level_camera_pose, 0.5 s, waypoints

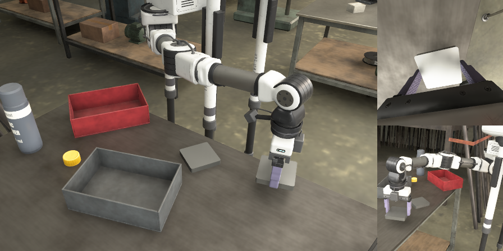R 214 576 608, -1 100 1, 33 0 95, 91. Camera 643, -1 58 81, 100 1 0
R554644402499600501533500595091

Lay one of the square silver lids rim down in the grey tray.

R551636402499600501533500594081
